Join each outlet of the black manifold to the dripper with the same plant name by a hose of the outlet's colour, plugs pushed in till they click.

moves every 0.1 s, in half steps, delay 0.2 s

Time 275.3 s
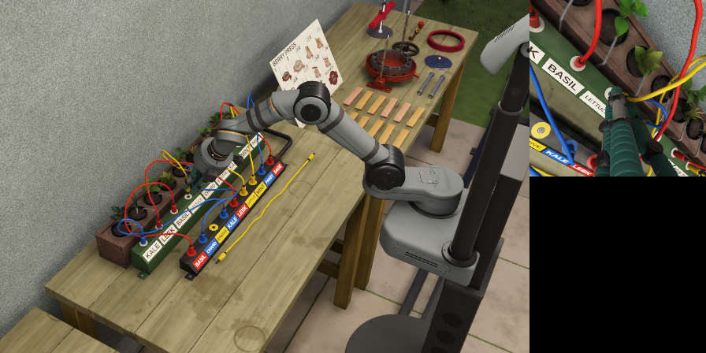C542 R461824607457587525425450543016e542730582

R502516499501500497500
R502518499
R502524499498500497500
R504536500497500495500
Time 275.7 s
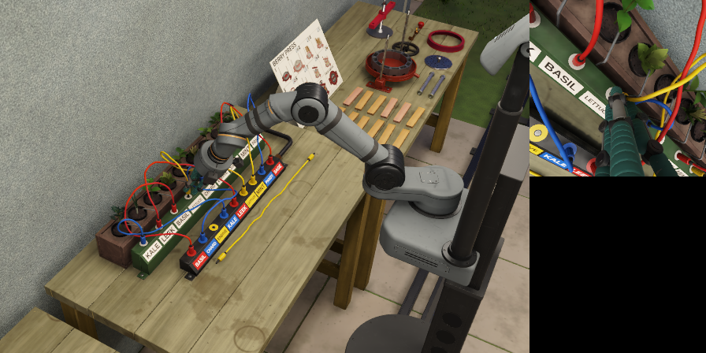C542 R461827608458587525424451543016e541731582

R505548501497502490500
R507554500496502489500
R508556502
hold
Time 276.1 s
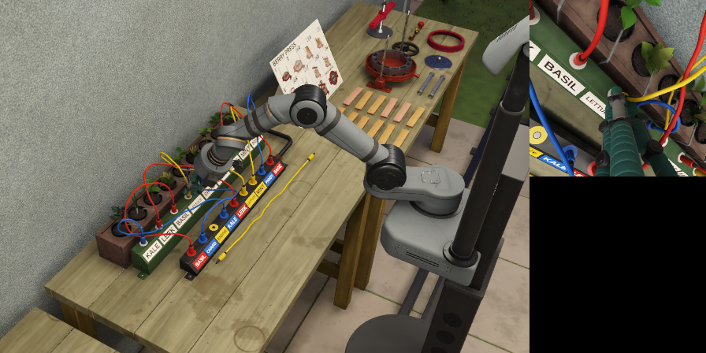C542 R461829608458587525424451543016e539733582

R507550500
hold
hold
hold
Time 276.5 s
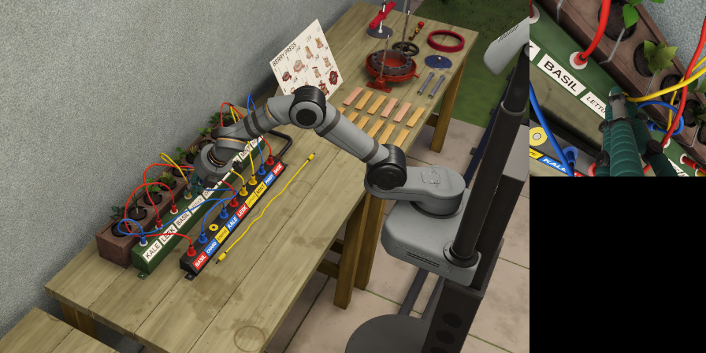C542 R461830608458587525424451543016e539734582

hold
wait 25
R504526500497500495500
R500506500500500500500
R500500500500500500500
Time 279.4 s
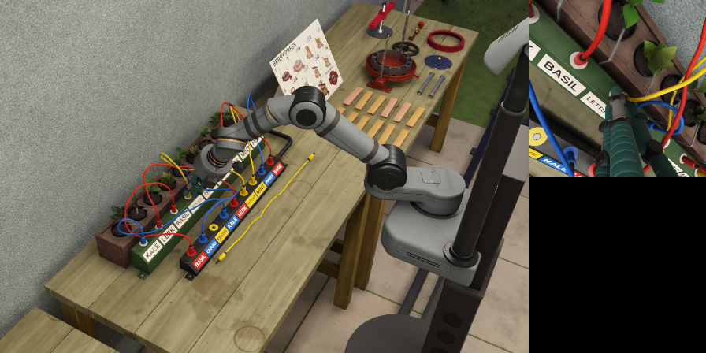C542 R461830608458587525424451543016e540733582

R500496500500500500511
hold
hold
hold
hold
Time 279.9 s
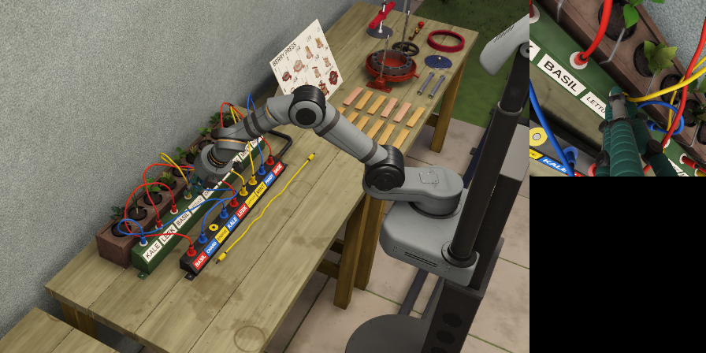C542 R461830608458587525424451543016e540732582

hold
hold
hold
R502502499
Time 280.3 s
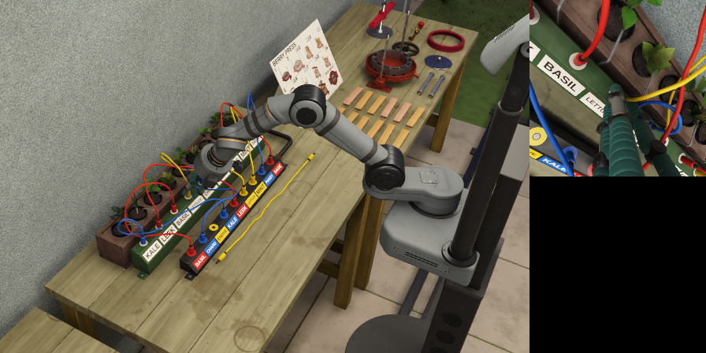C542 R461829608457587525425450543028e541732582

R503496498
R505488497
R510476494
R514460492
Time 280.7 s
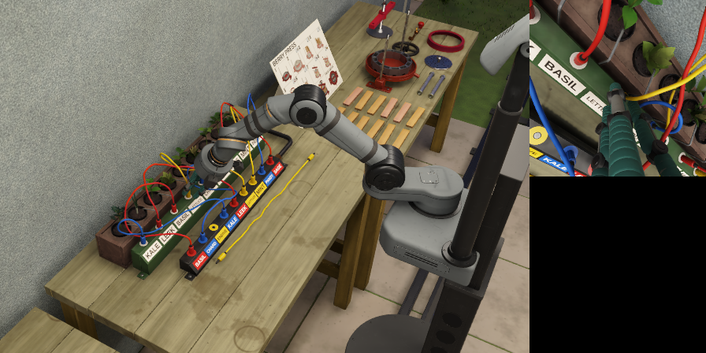C542 R461828608457587525424450543028e541731582

R519438489497502499500
R521422488
R521406488495504499500
R519396489492506498500
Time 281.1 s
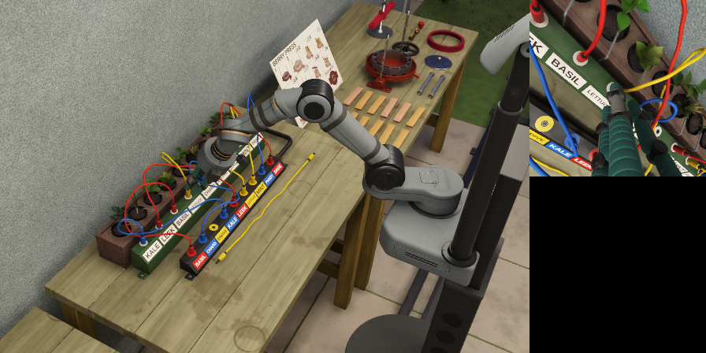C542 R465817606457587525425451544028e549724580

R521398488488510495500
R524406486484512496500
R534426478479516496500
R547448473474520494500
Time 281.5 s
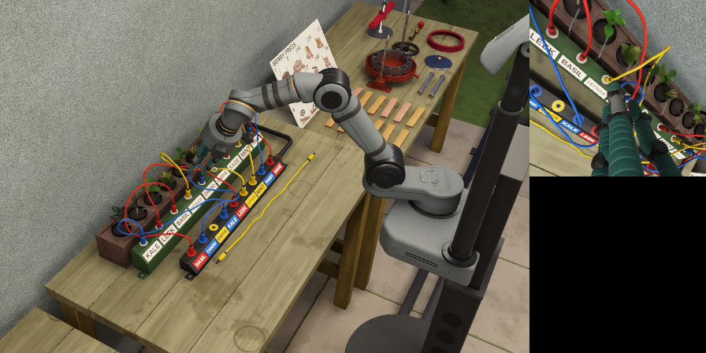C542 R469795603460589521427455551028e557717581

R559476466468526493500
R568498461463530492500
R569520460458532492500
R562532464456534491500
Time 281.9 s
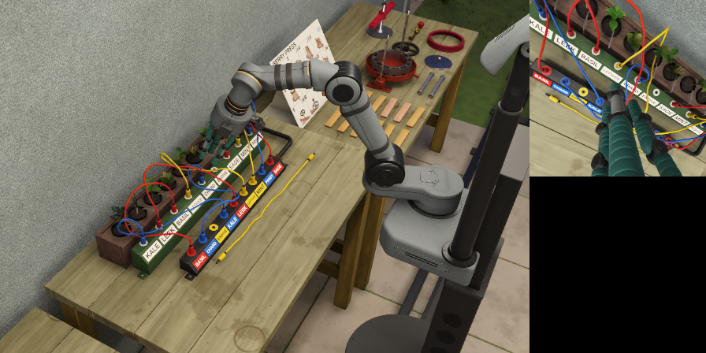C542 R480786596466594508436471571028e565713582

R547542473455534489500
R534550478455534489500e501502525
R522558485456534491500e489508529
R514560488456534491500
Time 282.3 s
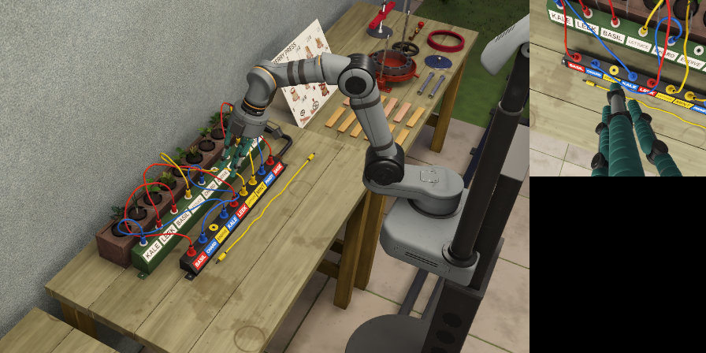C542 R492793589470594485456501590028e570711587

R510562494456534491500
R509564495457534493500
R509564492457534493500
R511562491458532492500
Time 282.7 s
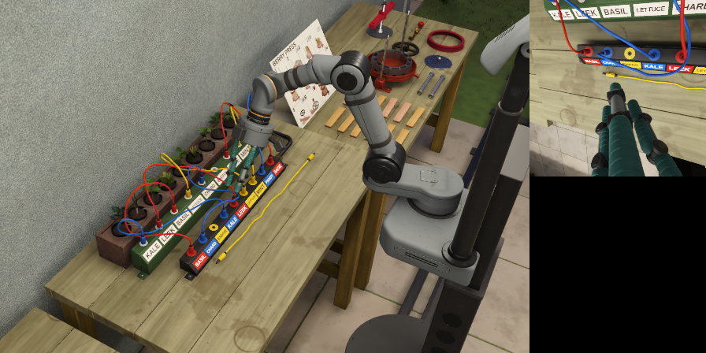C542 R495806586469587462481534592028e565714596

R511564491458532492500
R509564492457534493500
R504564486458532492500
R501564481461530493500
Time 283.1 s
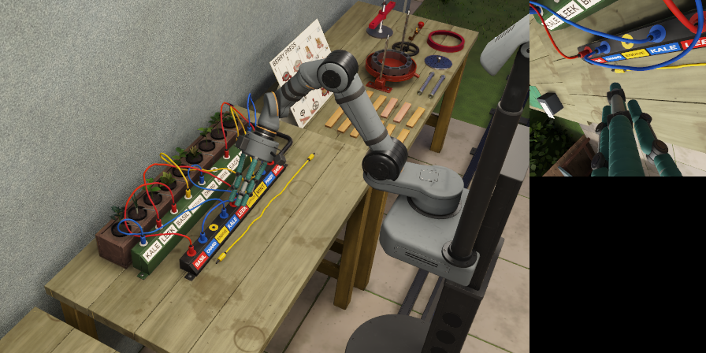C542 R497820584462573444505562578028e557723608

R497564474466528494500
R493562472471526494500
R492554470476520495500
R491544473482514497500
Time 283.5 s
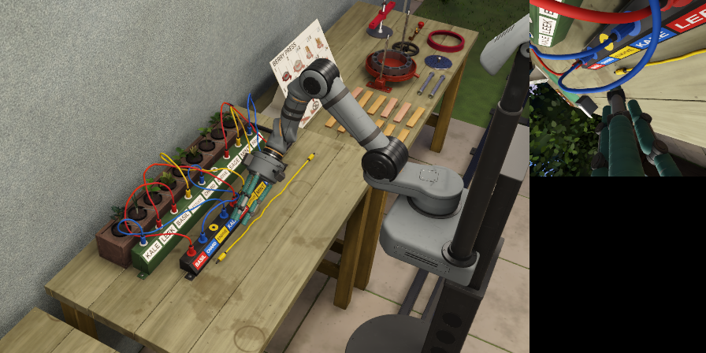C542 R497834579451558435524581554028e547738617

R492530479487510498500
R495518487492506498500
R497508495
R499502498500502500500
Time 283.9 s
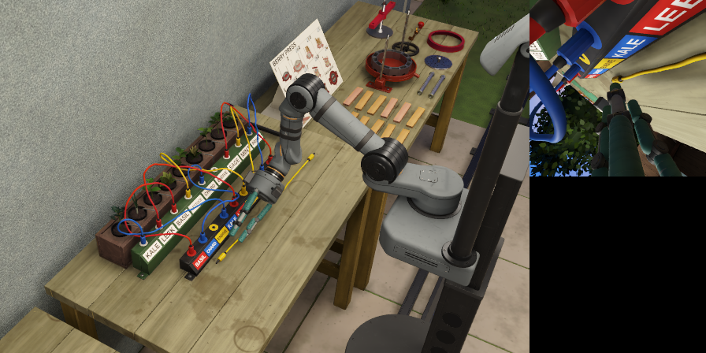C542 R495843574446550433531586540028e542748618

hold
hold
R493502492502496499491
R485504481502492496484
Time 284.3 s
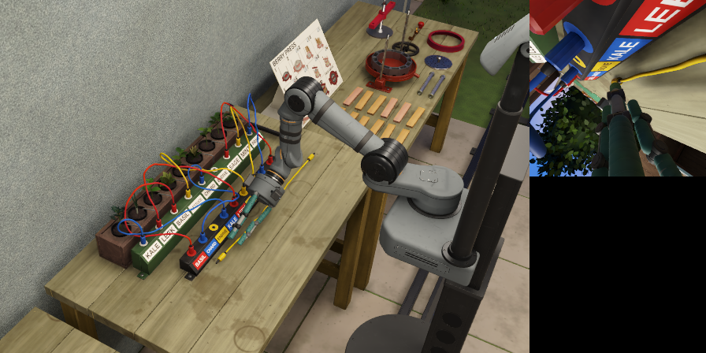C542 R495844574445550433531587539028e542748618

R476504470504490495500
R468506465505488497486
R469508467505488497500
R475512473503490498500
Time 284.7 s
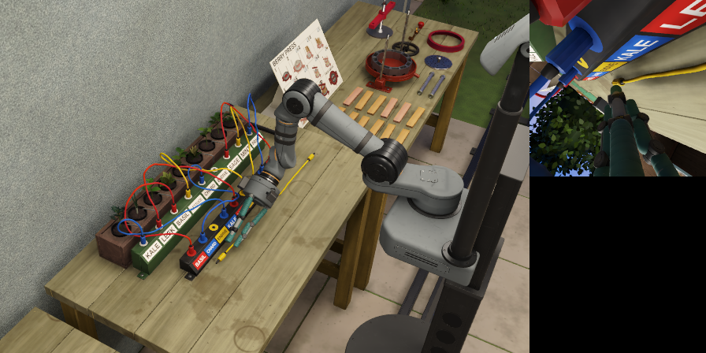C542 R491844569451553431531585543012e539749612

R486516483502494499500
R494520490
R496516498
R499510498
